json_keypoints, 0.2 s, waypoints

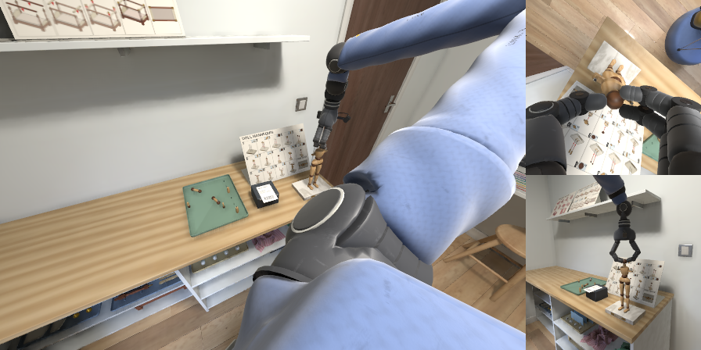R 274 -850 294, 0 0 -100, -3 100 0, 17, tips 0 -21 158, 15 18 160, -15 19 160. Base. Head -56 40. Camera 98 -80 725, 43 -63 -64, -83 -56 0
{"arm": {"points": [273.5, -849.5, 413.6, 274.5, -868.4, 293.7, 273.5, -831.4, 293.5], "thumb": [0.0, -20.8, 158.1], "index": [15.2, 17.8, 159.9], "middle": [-15.2, 19.5, 160.1]}, "base": [0.0, 0.0, 0.000], "head": [-0.981, 0.695]}

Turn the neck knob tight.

{"arm": {"points": [273.3, -849.8, 413.2, 266.9, -866.0, 293.2, 280.2, -834.5, 293.1], "thumb": [0.0, -19.9, 157.5], "index": [15.2, 16.4, 159.2], "middle": [-15.2, 17.4, 159.0]}, "head": [-0.978, 0.695]}
